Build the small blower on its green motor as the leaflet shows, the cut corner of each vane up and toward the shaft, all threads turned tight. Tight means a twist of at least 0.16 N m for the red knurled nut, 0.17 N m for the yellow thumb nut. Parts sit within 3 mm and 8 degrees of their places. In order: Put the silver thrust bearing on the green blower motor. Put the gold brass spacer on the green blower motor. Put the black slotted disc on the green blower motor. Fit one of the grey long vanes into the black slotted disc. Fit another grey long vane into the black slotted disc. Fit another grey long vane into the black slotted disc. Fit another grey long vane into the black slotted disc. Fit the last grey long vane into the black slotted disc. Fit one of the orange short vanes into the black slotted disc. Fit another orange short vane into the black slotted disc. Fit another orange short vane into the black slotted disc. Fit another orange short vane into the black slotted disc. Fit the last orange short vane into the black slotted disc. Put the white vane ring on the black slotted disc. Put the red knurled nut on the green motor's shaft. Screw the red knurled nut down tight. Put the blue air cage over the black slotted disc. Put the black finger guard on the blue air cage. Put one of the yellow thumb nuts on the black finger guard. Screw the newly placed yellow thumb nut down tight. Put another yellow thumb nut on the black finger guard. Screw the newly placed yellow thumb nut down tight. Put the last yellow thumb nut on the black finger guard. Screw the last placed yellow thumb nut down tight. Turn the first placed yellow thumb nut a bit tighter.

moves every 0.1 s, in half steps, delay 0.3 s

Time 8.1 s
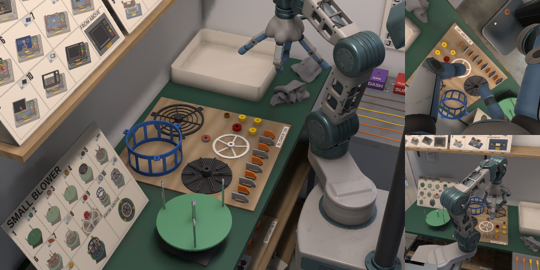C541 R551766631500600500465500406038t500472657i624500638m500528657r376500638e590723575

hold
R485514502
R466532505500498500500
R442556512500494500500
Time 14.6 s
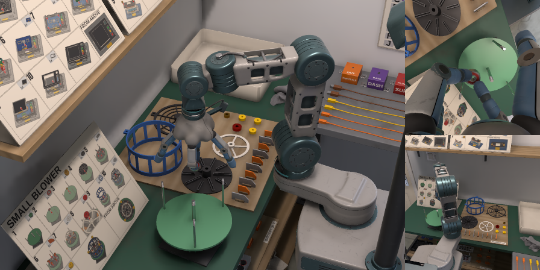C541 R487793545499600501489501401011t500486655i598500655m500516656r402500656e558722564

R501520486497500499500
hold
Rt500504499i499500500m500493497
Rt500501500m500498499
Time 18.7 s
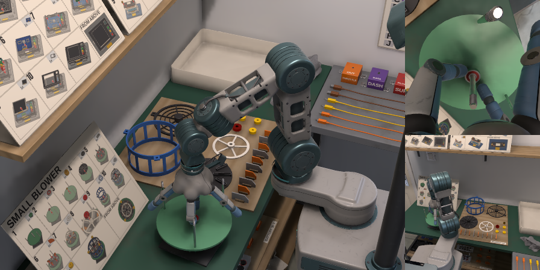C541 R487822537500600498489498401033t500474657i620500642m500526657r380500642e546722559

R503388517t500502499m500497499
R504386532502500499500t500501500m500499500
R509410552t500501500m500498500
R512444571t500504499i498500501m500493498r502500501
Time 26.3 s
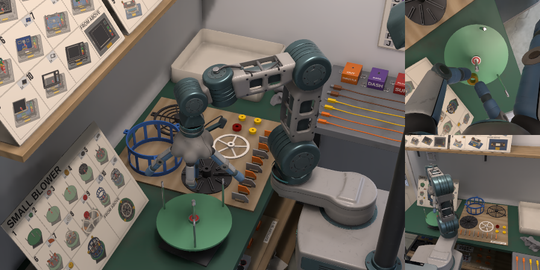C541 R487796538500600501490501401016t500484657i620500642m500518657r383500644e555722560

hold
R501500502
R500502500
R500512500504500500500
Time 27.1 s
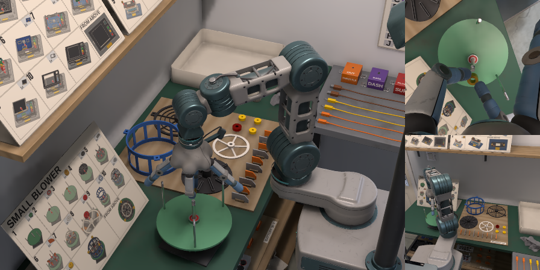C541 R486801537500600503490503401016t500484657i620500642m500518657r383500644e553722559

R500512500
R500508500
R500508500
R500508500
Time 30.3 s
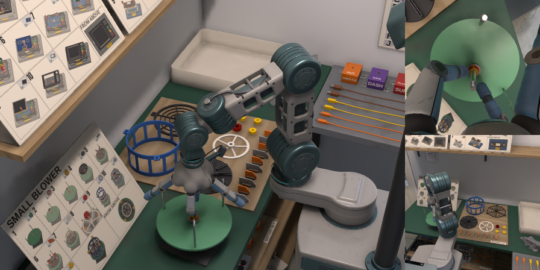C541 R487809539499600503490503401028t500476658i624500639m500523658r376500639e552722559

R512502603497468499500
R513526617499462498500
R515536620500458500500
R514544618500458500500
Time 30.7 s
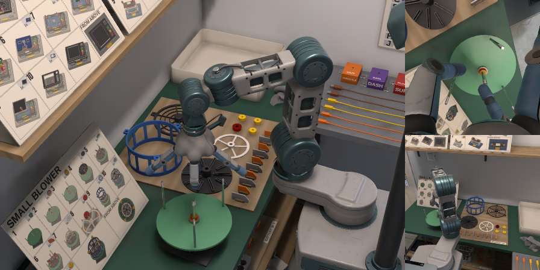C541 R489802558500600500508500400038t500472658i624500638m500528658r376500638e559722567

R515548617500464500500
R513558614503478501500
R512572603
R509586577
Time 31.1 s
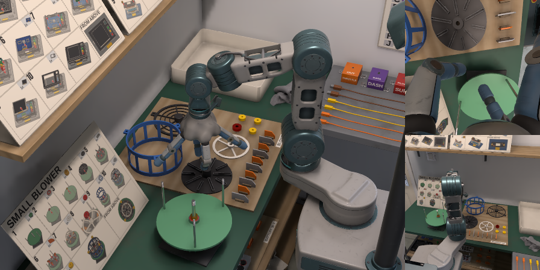C541 R492810580500600499534499406038t500472658i624500638m500528658r376500638e560722575

R505592550
R504576523
R501552506
R500526500
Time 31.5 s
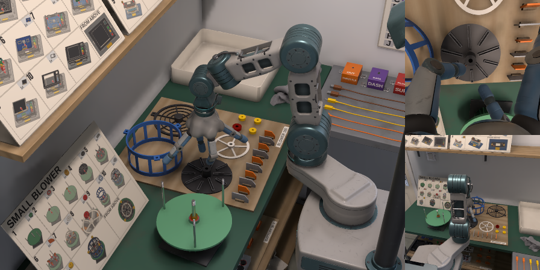C541 R494828598501600499537499407038t500472658i624500638m500528658r376500638e552723582

hold
hold
hold
R500510500
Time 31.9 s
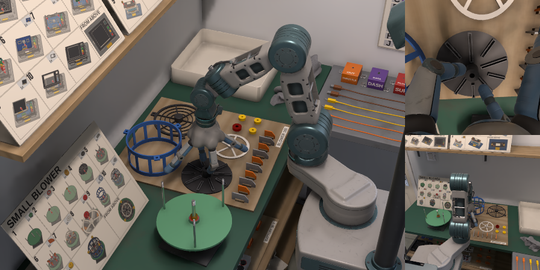C541 R494835599500600500537500407038t500472658i624500638m500528658r376500638e548724583

R500522500
R499526498
R499524498
R500514500
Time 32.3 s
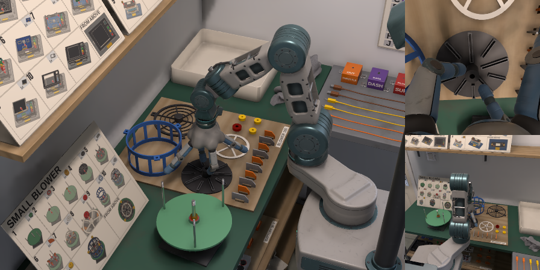C541 R494837599500600500537500407038t500472658i624500638m500528658r376500638e547725584

Rt500505500m500495500
hold
Rt500505500m500495500
Rt500505500m500495500
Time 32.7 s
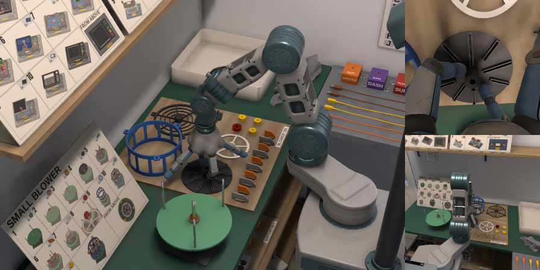C541 R494840599500600500537500407036t500473658i624500638m500527658r376500638e545725584

Rt500505500m500495500
Rt500501500m500497500
Rt500503498i499500501m500495497
Rt500506497i496500504m500491496r504500504
R500498500t500506497i493500506m500492496r507500506
R499482498i493500506m500491496r507500506
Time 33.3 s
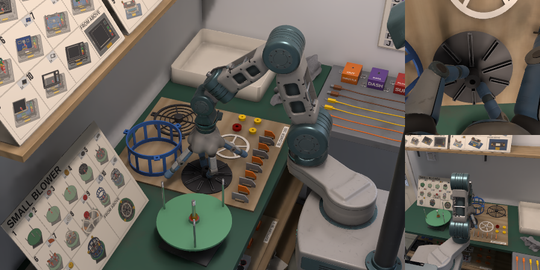C541 R494840599500600500537500407024t500478658i624500639m500522658r376500638e545725584

R500458496t500506498i493500505r507500505
R496426481i493500505r507500505
R495400462i493500505r507500505
R493392442i493500505r507500505
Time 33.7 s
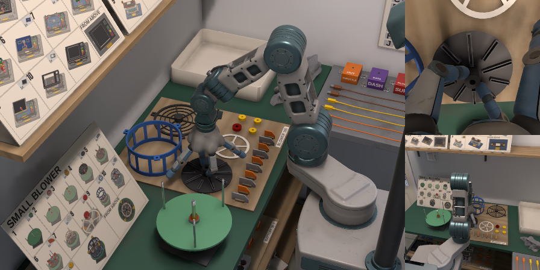C541 R494836598500600500537500407024t500479657i616500645m500522658r384500645e548724583

R492394429i493500504r507500504
R489398419499502498500
R489404410499506498500
R488412401499508498500i496500502r504500502
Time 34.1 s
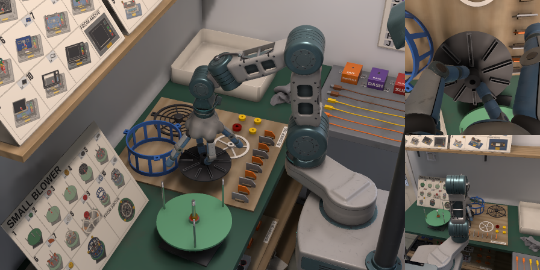C541 R492811585499600501536501407023t500479658i607500651m500522658r393500651e559722577

R488420397499508498500
R486434389499508498500
R485452383497508499500
R485484380497508499500
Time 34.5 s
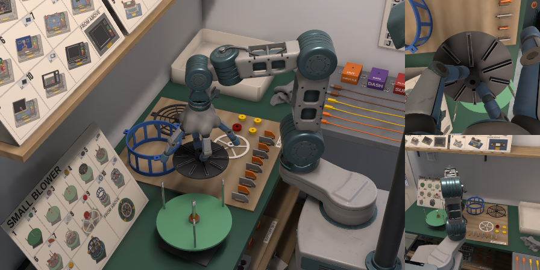C541 R490795567499600501532501405023t500479658i603500653m500522658r397500653e562722571

R487512390499506498500
R491528423499504498500
R494532457
R499520487
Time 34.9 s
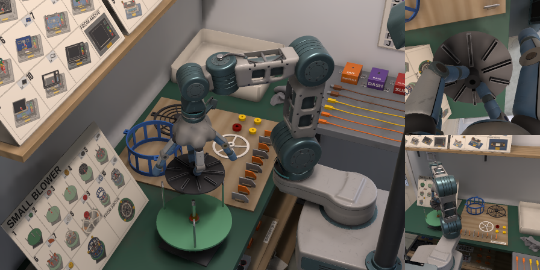C541 R487790542500600500526500403023t500479658i602500653m500522658r398500653e556722563

R501506497
hold
hold
R501512502501502502500
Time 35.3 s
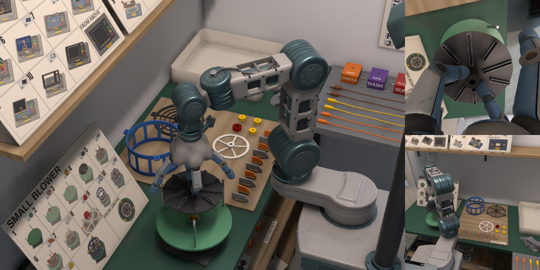C541 R486795537500600500525500403023t500479658i602500653m500522658r398500653e554722561

R501524502501504502500
R500530500
R500530500500502500500
R500522500
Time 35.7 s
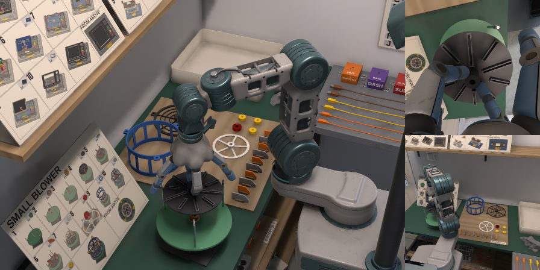C541 R487798537499600500524500403023t500479658i602500653m500522658r398500653e554722561

R500512500
R501506502
R501506502
R500508500
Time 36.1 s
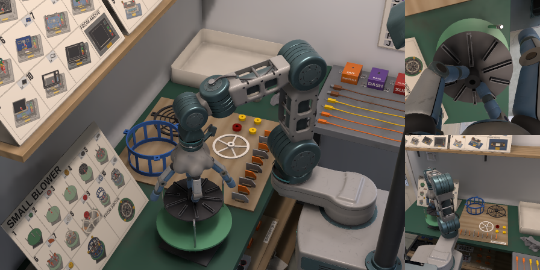C541 R486803537500600500523500403023t500479658i602500653m500522658r398500653e553722561

R500508500
R500504500
hold
R500500500
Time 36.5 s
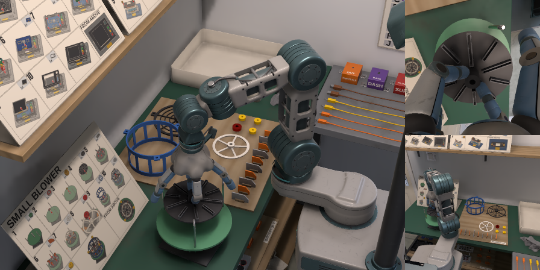C541 R487804537500600500523500403023t500479658i602500653m500522658r398500653e553722561

hold
R500502500
R500514500
R500532500
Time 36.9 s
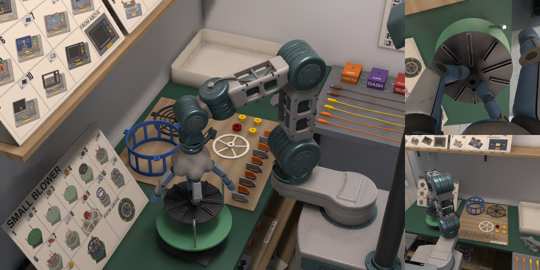C541 R486805537499600500523500403023t500479658i602500653m500522658r398500653e552722561

R500548500
R501554502
R501542502
R502526499t500504498m500493497
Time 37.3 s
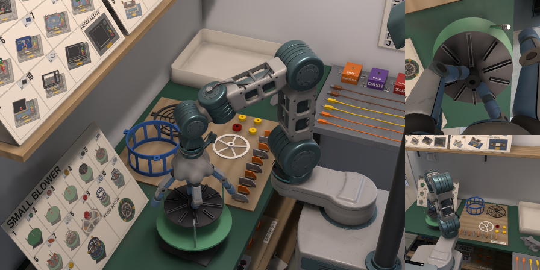C541 R486813537500600500523500403023t500479658i602500653m500522658r398500653e550722560

R502510499t500501499m500498499
Rt500499500m500501500
Rt500497500m500503500
Rt500495500m500505500
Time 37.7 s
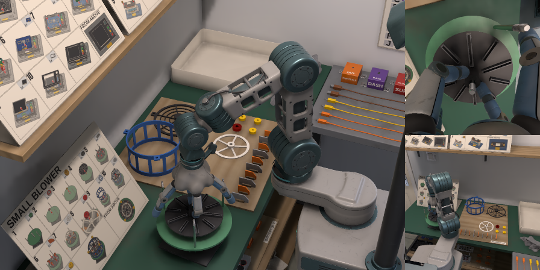C541 R487818537500600500523500403024t500479658i602500653m500522658r398500653e548722560

Rt500495500i511500494m500505500r489500494
Rt500497500i516500490m500503500r486500491
Ri514500490r486500490
R500498500i509500493r491500493
R501482502i506500495r494500495
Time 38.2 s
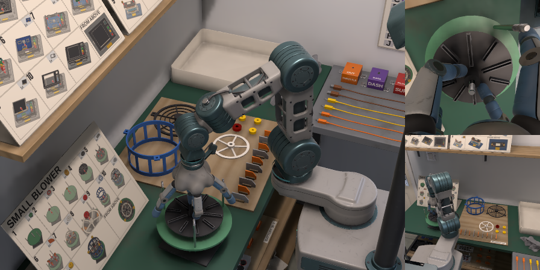C541 R487818537499600500523500403035t500473658i608500651m500527658r392500651e548722560

R503462505t500507500i506500494m500493500r493500494
R519438521t500503499m500497499
R536422539500502500500t500505498i500500499m500492497r499500499
R555424561499518498500t500505500i501500499m500494500r499500499
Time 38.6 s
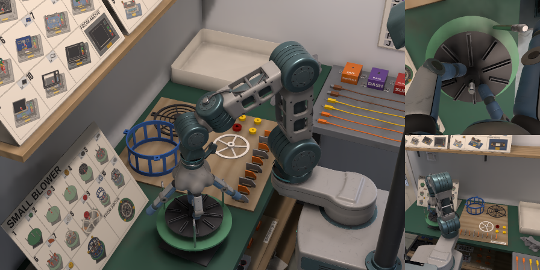C541 R487815537499600500523500403035t500473658i620500642m500527658r380500642e550722561

R568440576499536498500t500503501m500497501r499500499
R577472588499550498500t500503501i502500499m500498501e592514542
R580502590501554497500t500501500
R575536584501554497500t500504498i497500503m500493497r503500503
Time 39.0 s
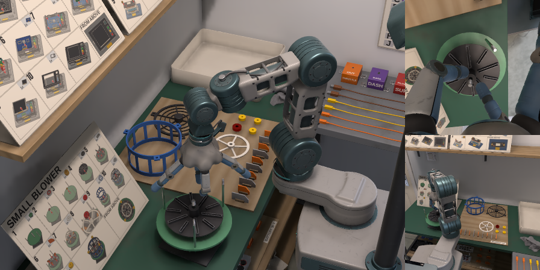C541 R497799549499600500510500401020t500481657i623500638m500519657r377500639e567723568

R563564572501550497500t500502499i499500500m500498499r501500500
R544576551501532497500t500504498i498500502m500495497r503500502
R529578532t500503499i493500506m500496498r505500504e506498510
R519578521502502499500i493500505m500496498r507500506e485484538
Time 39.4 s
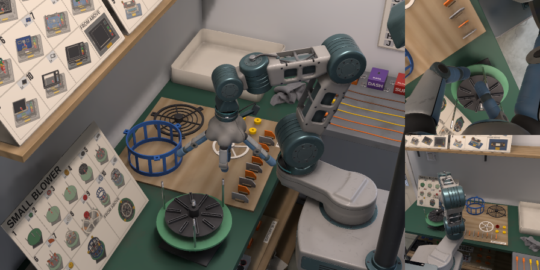C541 R513805566499600500472499404013t500484656i622500640m500515656r377500640e584727573

R513586515i493500505r507500505e458472556
R510594510i493500505r507500505e438474541
R506578503t500498502i508500493m500504503r492500493e444486518
R502552499t500498501i509500493m500503502r491500493e462496505
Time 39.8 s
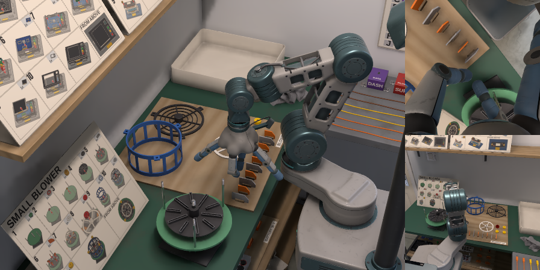C541 R517820571500600500466500406007t500486655i617500644m500512654r383500644e581724580

R500526500t500502499i503500498m500498499r498500498
Rt500499500i504500497m500501501r497500497
Rt500502499i499500501m500497499r501500501
Rt500502499i494500505m500497499r505500504
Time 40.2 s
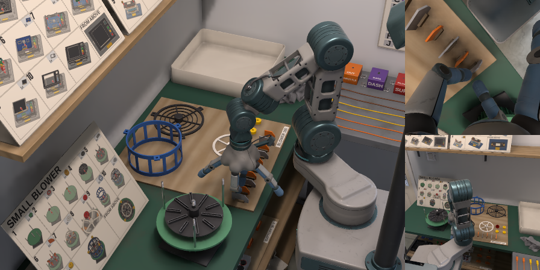C541 R519835572501600500466501406010t500485656i621500640m500514656r379500640e571722582

R500502500
R500510500500502500500t500501500i493500505m500499499r507500505
R499520498i494500504r507500505
R499526498i495500504m500501501r507500505
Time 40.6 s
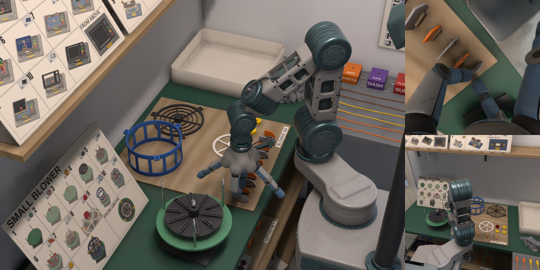C541 R518835572500600500467500406004t500488655i617500644m500510654r383500644e571722582

R500528500498500501500t500497502i511500491m500504503r490500492
R501518502t500499501i508500494m500500501r491500494
Rt500501501i510500491m500500502r488500491
Rt500503501m500498502
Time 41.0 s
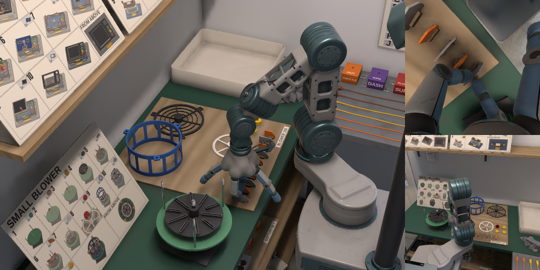C541 R518840572500600500466500406004t500488655i612500648m500511655r389500649e566722581

Rt500503501m500498502
Rt500504500m500496500
R500498500t500505500m500495500
R499484498t500501500m500498499
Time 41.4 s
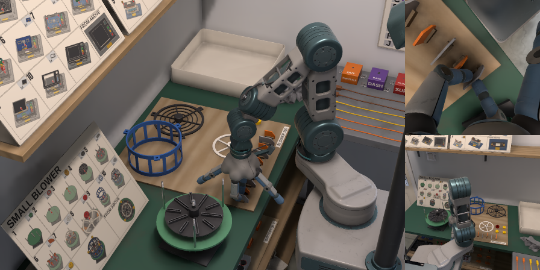C541 R518841572500600499466499406004t500488657i623500639m500511657r377500639e566722581

R497464499t500503498i498500502m500494496r502500501
R494434494i497500503r504500504e547498519
R486406487t500505498i495500504m500492497r506500506e553500521
R477390476500494500500i494500505m500493497r507500505e538500511
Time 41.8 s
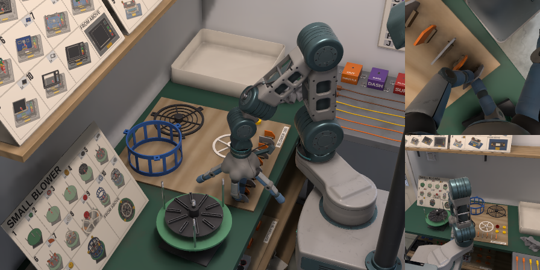C541 R518839572500600499466499406000t500490658i624500638m500510658r376500638e569722582

R462390464502482499500i494500505r505500504
R451396454501466497500i495500504r504500503
R442406445499454498500i495500504r506500504
R431424433499448498500i494500504r505500503
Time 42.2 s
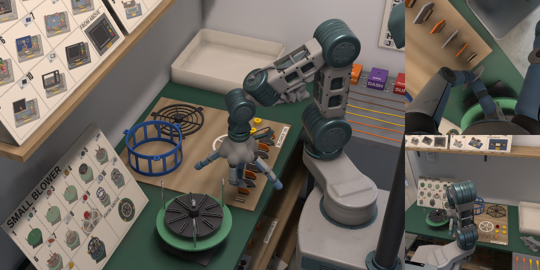C541 R513815567499600500471500404000t500491658i617500643m500509658r384500645e578722585

R420446423502446499500
R415474417502446499500i496500503r502500501
R410498413501448497500
R411518415500452496500
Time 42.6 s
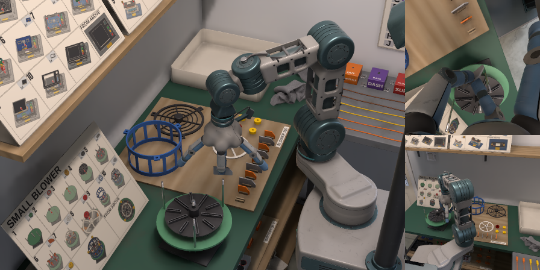C541 R499799554500600500507500400000t500491658i611500648m500509658r390500648e566722580

R416532419502458495500
R435550438503474496500
R456566458
R478562480500498500500
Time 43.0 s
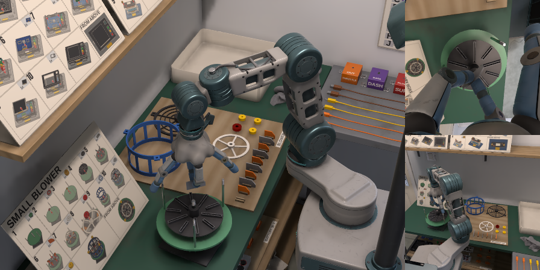C541 R483800539503600501538499408000t500491658i609500650m500509658r390500649e543725566

R492548493500500500500
R499528498
hold
hold
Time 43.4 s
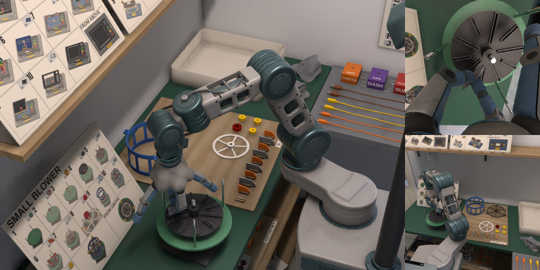C541 R475812531506600502545500411000t500491658i609500650m500509658r390500649e534729560

hold
R500502500
R501502502503500501500
R501506502
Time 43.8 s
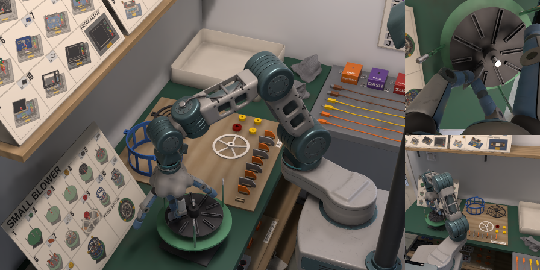C541 R475814531505600502545500411000t500491658i609500650m500509658r390500649e534729560

R500508500
R499506498
R497504499499500503500
R500504500497500506500
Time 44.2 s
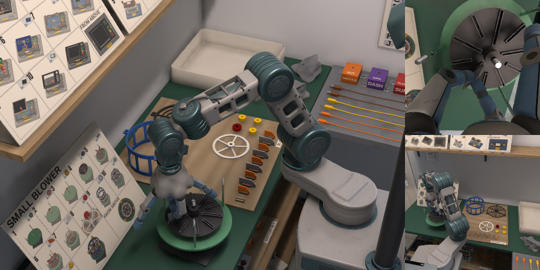C541 R475816531505600503545501411000t500491658i609500650m500509658r390500649e534729560

R504504503496500509500
R504500503497500506500
hold
hold
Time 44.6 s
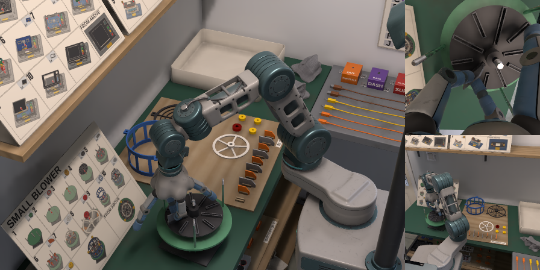C541 R475816531501600502545501411000t500491658i609500650m500509658r390500649e535729561

hold
R500504500
R500508500t500503498m500495498
Rt500501499m500498499
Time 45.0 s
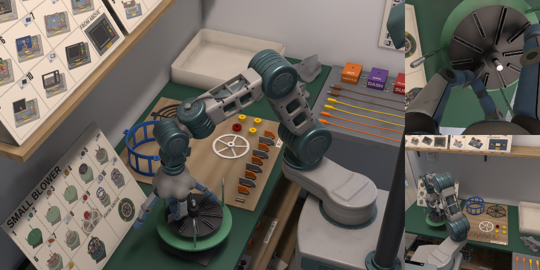C541 R475816531500600501545501411000t500491658i609500650m500509658r390500649e536728561

Rt500499500m500501500
R500500500t500497500m500503500
Rt500495500m500505500
Rt500494499i507500495m500506499r493500495
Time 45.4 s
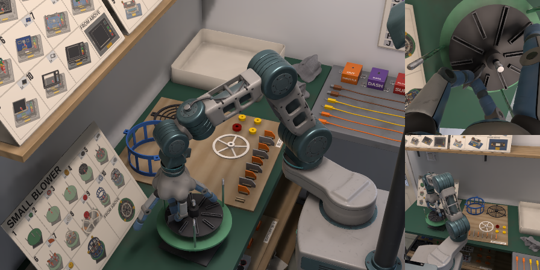C541 R475817531500600501545501411001t500490658i609500650m500510658r390500649e536729561

Rt500496500i511500492r490500493
Ri512500491m500502500r491500493
R500498500i508500493r493500494
R500480500i505500495r494500495
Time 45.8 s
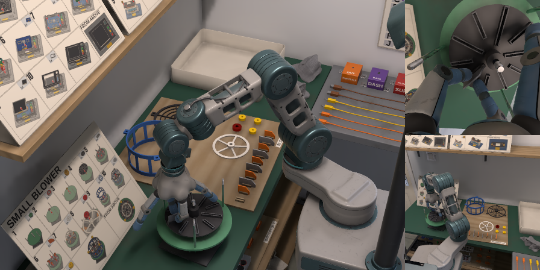C541 R475817531500600501545501411012t500484657i614500646m500515658r385500645e536729561

R504458503r497500498
R512430514i502500498r498500499
R526414529498502501500r499500499
R546426554498516501500
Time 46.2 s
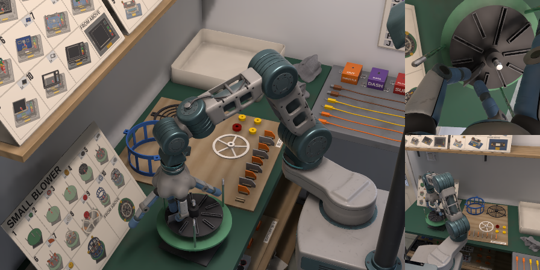C541 R475813531500600501545501411013t500484658i623500639m500516658r377500639e537728562

R565452576499532498500
R577484592499546498500
R584512600499554498500
R585532599499558498500
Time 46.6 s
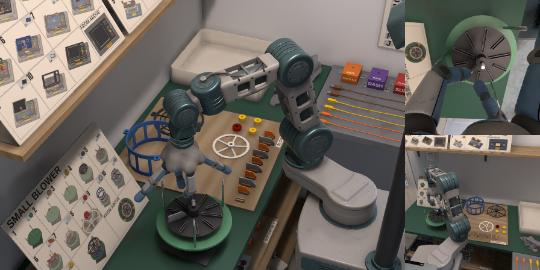C541 R484798542499600500534500406013t500484658i624500638m500516658r376500638e550723571

R582546596499560498500
R581554595501558497500
R580556593501552497500
R578562589502534499500
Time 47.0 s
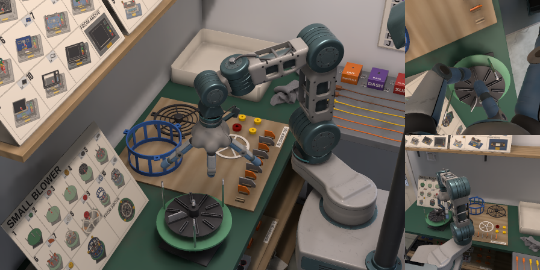C541 R504806565499600499487499401013t500484658i624500638m500516658r376500638e570722582

R572570583502516499500
R556584567e517498514
R540590546500502500500e487500514
R523576524
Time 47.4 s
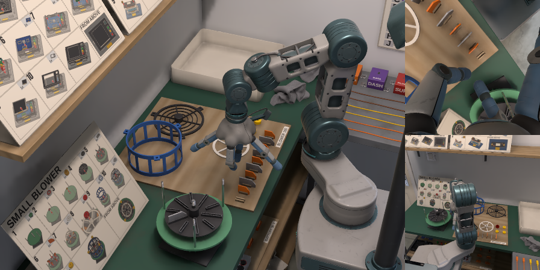C541 R519818582500600500466500406013t500484658i624500638m500516658r376500638e584722586

R507554508
R498528501
R500508500
hold
